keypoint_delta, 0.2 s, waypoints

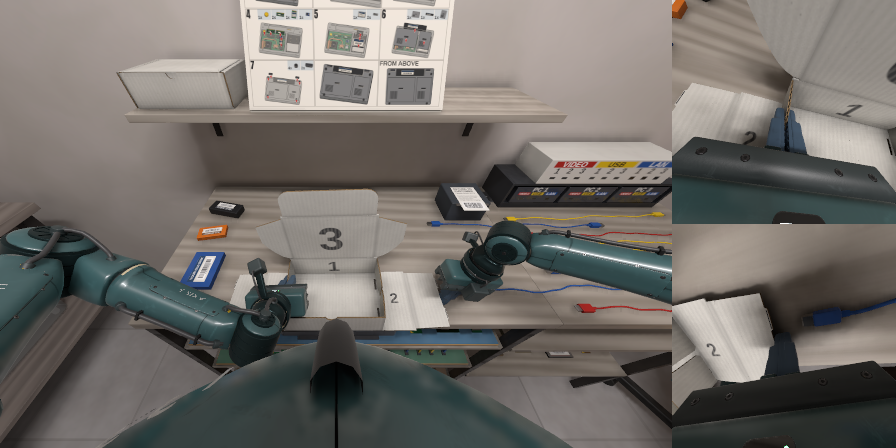R 253 499 251, -20 98 0, 98 20 -1, 0. L -110 472 282, 3 59 80, 100 -7 1, 2. Base. Head 0 45. Camera 1314, 0 71 71, 100 0 0

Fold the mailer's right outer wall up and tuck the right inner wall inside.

R518503500468489502466494502 L500507501495501500504500500 E500500
